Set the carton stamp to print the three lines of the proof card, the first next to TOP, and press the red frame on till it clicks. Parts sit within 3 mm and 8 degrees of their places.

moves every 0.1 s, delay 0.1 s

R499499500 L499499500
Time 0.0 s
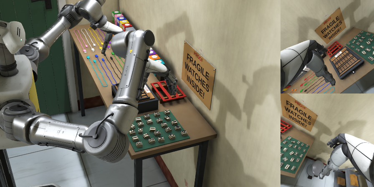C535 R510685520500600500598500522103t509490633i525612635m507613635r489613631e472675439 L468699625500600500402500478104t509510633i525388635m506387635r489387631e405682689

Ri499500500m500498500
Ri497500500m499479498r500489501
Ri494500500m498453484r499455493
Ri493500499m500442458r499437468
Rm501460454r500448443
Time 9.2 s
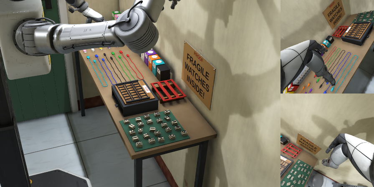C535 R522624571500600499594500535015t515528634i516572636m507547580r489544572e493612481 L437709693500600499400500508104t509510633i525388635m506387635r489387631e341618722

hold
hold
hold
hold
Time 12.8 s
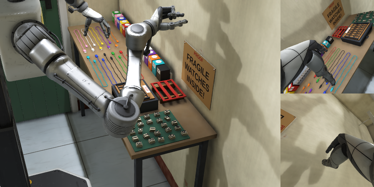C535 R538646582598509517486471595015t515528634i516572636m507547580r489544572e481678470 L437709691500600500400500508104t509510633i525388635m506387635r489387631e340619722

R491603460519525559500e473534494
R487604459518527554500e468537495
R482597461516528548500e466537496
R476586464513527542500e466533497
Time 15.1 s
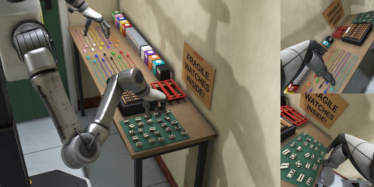C535 R512733548500600500594500535015t515528634i516572636m507547580r489544572e447709465 L437709691500600500400500508104t509510633i525388635m506387635r489387631e340619722

R492493499
R477507498500501501500
R464523497499501502500
R464532497499501503500
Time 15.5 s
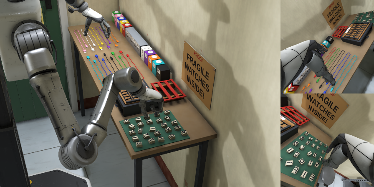C535 R506734548499600500594501534015t515528634i516572636m507547580r489544572e445709464 L437709691500600500400500508104t509510633i525388635m506387635r489387631e340619722

R471535498499501503500
R477537498499501503500
R481537498499501503500e478508499
R486533499e483505500
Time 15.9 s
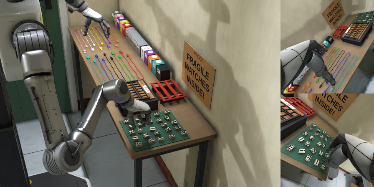C535 R494748547495600498594505533015t515528634i516572636m507547580r489544572e433715463 L437709691500600500400500508104t509510633i525388635m506387635r489387631e340619722

R492525499
R496515499
R498507499
R499502499
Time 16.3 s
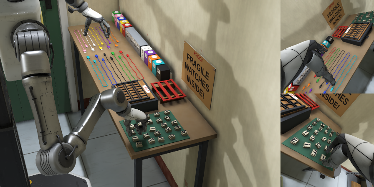C535 R491758547494600498594507533015t515528634i516572636m507547580r489544572e427716463 L437709691500600500400500508104t509510633i525388635m506387635r489387631e340619722

hold
hold
R500505498t500501500i500499500
R500510498500500501500t500500499i500500499
R500514499t500500499
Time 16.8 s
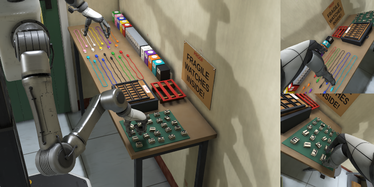C535 R492759547494600498594506533015t515528634i516572636m507547580r489544572e426717463 L437709691500600500400500508104t509510633i525388635m506387635r489387631e340619722

R500513499t500499500i500501500
R499509499t500500501
hold
hold
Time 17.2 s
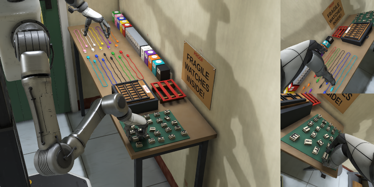C535 R492764546493600498594507533015t515528634i516572635m507547580r489544572e425717464 L437709691500600500400500508104t509510633i525388635m506387635r489387631e340619722

hold
Rt501503500i500499500
Rt501506500i500496500
Rt501506500i500496500
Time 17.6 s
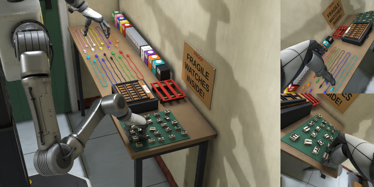C535 R492764546493600498594507533014t515529635i516572635m507547580r489544572e425718464 L437709691500600500400500508104t509510633i525388635m506387635r489387631e340619722

Rt501506500i500495500
Rt500504499r500500499
Rt500508497i501492497m500500497r500500497
Rt501509497i502490497
R499500499t501511497i502489497m500500496r500500497
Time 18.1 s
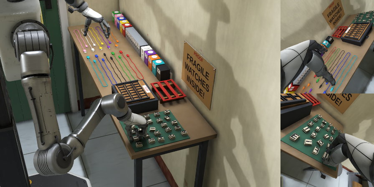C535 R492763547493600498594507533009t516533635i516571636m507547579r489544570e425718464 L437709691500600500400500508104t509510633i525388635m506387635r489387631e340619722

R499499499t501511498m500500497r500500497
R500498499t501510498i501490498m500500497r500500497
R500495499t501510498m500500497r500500497
R499487500t501511497m500500497r500501497
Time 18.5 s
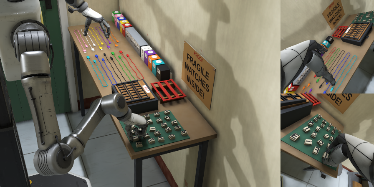C535 R492763546493600498594507533009t516534635i517570635m507547575r489544566e425718464 L437709691500600500400500508104t509510633i525388635m506387635r489387631e340619722

R499479504
R497472517t501511497m500500497r500501497
R495469532
R493472541t501510497m500500497r500501498
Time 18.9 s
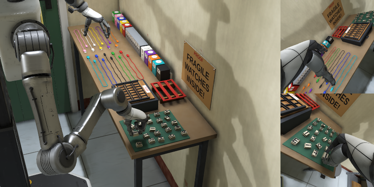C535 R491756549493600498594507533008t516534635i516570636m507547572r489545563e428718466 L437709691500600500400500508104t509510633i525388635m506387635r489387631e340619722

R493477543e527515541
R493481544500499500500t501510497m500501498r500501499
R493484545
R493487546
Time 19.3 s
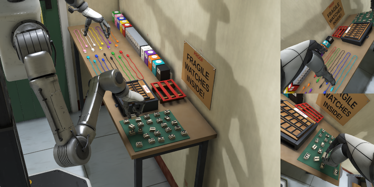C535 R489746567493600498594507533009t516534635i516570636m507548569r489546561e438724482 L437709691500600500400500508104t509510633i525388635m506387635r489387631e340619722

R492489547500499500500t501510497
R492492547t501510497
R493494546t501510497e514503546
R494498540t501510497
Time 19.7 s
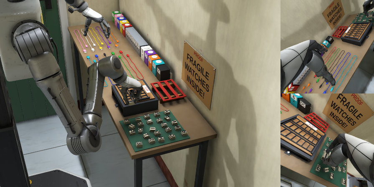C535 R486742587493600497594507534009t516534634i516570636m507548568r489546560e445728503 L437709691500600500400500508104t509510633i525388635m506387635r489387631e340619722

R495500532t501510497
R496502518t500510498
R498502506t500510498
Rt500510498
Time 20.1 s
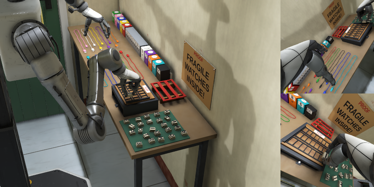C535 R484742600493600497594507534009t516534634i516570636m507548568r489546560e447729516 L437709691500600500400500508104t509510633i525388635m506387635r489387631e340619722

Rt501511497
Rt500511497
Rt500511497
R499500499t500510497
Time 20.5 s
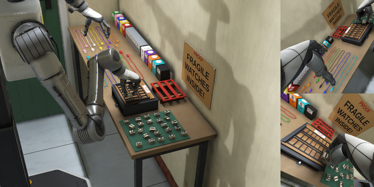C535 R484742601493600497594507534009t516534635i516570636m507548568r489546560e447729516 L437709691500600500400500508104t509510633i525388635m506387635r489387631e340619722

R499506497t500510497
R498512495500499501500t500510497
R498514496t500510497
R499512497t500510497
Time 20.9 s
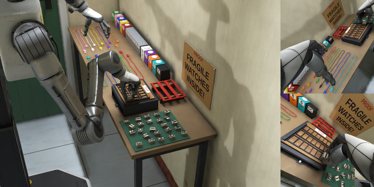C535 R483746600492600497593508535009t516533634i516570636m507548568r489546560e446729514 L437709691500600500400500508104t509510633i525388635m506387635r489387631e340619722

R499507499t500510497
Rt500510497
Rt500510498
Rt500511498
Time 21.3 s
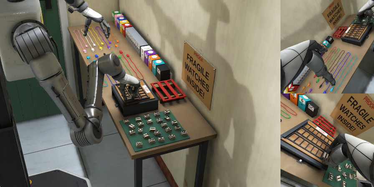C535 R483748600492600497593508535009t516533634i516569635m507548568r489546560e445730513 L437709691500600500400500508104t509510633i525388635m506387635r489387631e340619722

Rt500508498i501493498
R500500498t500503499i500498499
Rt500500499i500501500
Rt500500499
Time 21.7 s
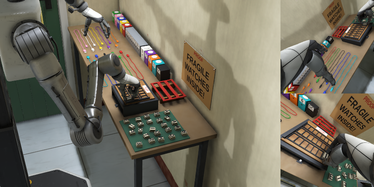C535 R483748600492600497593508535010t515532635i516569635m507548568r489546560e445730513 L437709691500600500400500508104t509510633i525388635m506387635r489387631e340619722

R500500499t500500499i500501501
Rt500499500i500502500
Rt500498500i500504500
hold
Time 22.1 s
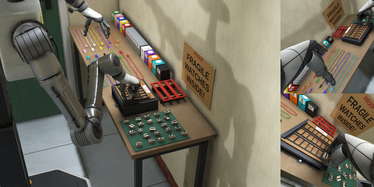C535 R483748600492600497593508535012t515531634i516570635m507548568r489546560e445730513 L437709691500600500400500508104t509510633i525388635m506387635r489387631e340619722

R500500499i500504500
Ri499505501
R501498499
R501490498i499506501
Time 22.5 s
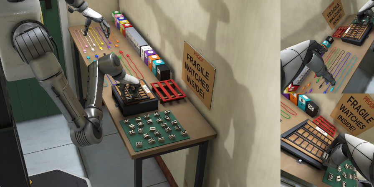C535 R483748600492600497593508535014t515529634i517570634m507548568r489546560e445730513 L437709691500600500400500508104t509510633i525388635m506387635r489387631e340619722

R505484496i499506501
R518487487i500501500m500500502r500499502e514493492
R533497477500499499500i500497500m500499506r500498505e516490479
R539513472m500500506r500499506e511490470
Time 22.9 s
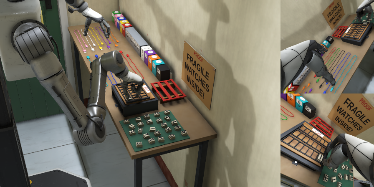C535 R489744597493600497593508535016t515529634i516575636m507548569r489545562e448728512 L437709691500600500400500508104t509510633i525388635m506387635r489387631e340619722

R537527473i500497500m500501505r500499506
R530532478m499501504r500499505
R522528484501499499500r500499504
R511519491m500500502
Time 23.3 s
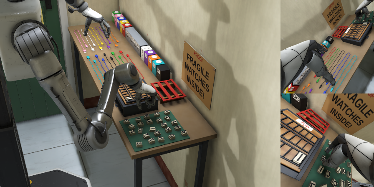C535 R503754587493600497593508536015t515529634i516572636m507548576r489544569e450725501 L437709691500600500400500508104t509510633i525388635m506387635r489387631e340619722

R503510496m500500502
Rm500500502r500500501
Rm500500502
hold
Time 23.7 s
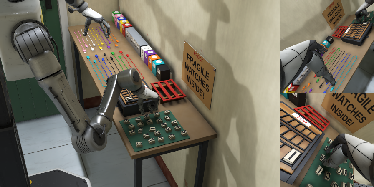C535 R505758586494600498593507537015t515529634i516572636m507548578r489543571e449725499 L437709691500600500400500508104t509510633i525388635m506387635r489387631e340619722

Rm500500502
R500500499t500498500i500501500m500499501
R499505499m500499501
R498510498t500499500i500501500
R498513498i500501500
R499513499
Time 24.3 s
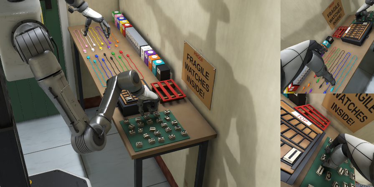C535 R505760586494600498593507537016t515528634i516573636m507547580r489543571e448725498 L437709691500600500400500508104t509510633i525388635m506387635r489387631e340619722

R500509499
hold
hold
hold
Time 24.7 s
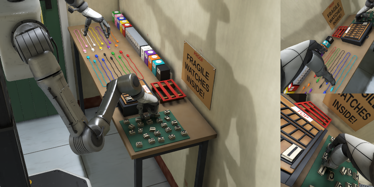C535 R505764586494600498593507537016t515528634i516573635m507547580r489543571e447726498 L437709691500600500400500508104t509510633i525388635m506387635r489387631e340619722

Rt501503500i500497500
Rt501505500i500495500
Ri500495500
Rt500504500i500494500
Rt500501499i500497499
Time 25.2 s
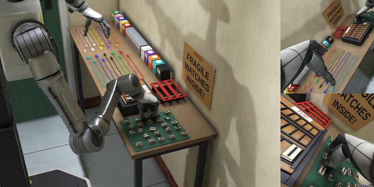C535 R505764586494600498593506537011t515531634i516570636m507547580r489543571e447726498 L437709691500600500400500508104t509510633i525388635m506387635r489387631e340619722

Rt500506499i501493498m500500498r500500498
Rt500508498i501492497m500500496r500500497
Rt500509498r500500497
Rt500509498i501492498m500500497r500500497
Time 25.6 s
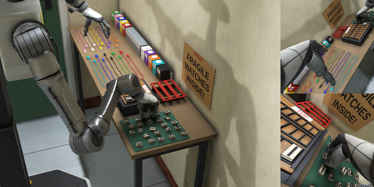C535 R505764586494600498593507537010t515531634i516568635m507547578r489543570e447726498 L437709691500600500400500508104t509510633i525388635m506387635r489387631e340619722

R499499499t500509498m500500497r500500497
R499498499t500509498m500500497r500500497
R500497499t500509498m500500497r500500497
R499491500t500509498m500500497r500501497
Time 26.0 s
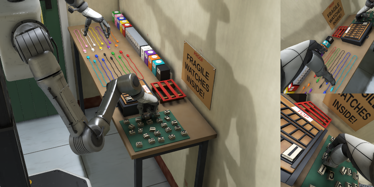C535 R505763586494600498593507537009t515532634i516568635m507547574r489543565e447726498 L437709691500600500400500508104t509510633i525388635m506387635r489387631e340619722

R498482500
R495471503t500509498m500500497r500501497e511496506
R490461508500501500500e513496512
R482459515e511499521
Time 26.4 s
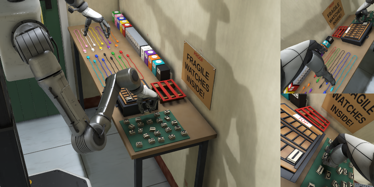C535 R503755587494600498593506537009t515532634i516568635m507547570r489545562e449725499 L437709691500600500400500508104t509510633i525388635m506387635r489387631e340619722

R474464521t500508498m500501498r500502499e506503528
R467473525499501501500t500508498e502505533
R463481529t500509498e497506536
R465491528500501500500t500509498e494506533
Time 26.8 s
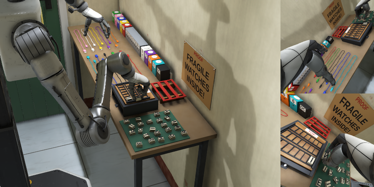C535 R492742596493600498593507535010t515532634i516568635m507548568r489547560e451726509 L437709691500600500400500508104t509510633i525388635m506387635r489387631e340619722

R470499524t500509498
R479503516t500509498
R489504508500500501500t500509498
R497503501t500509498
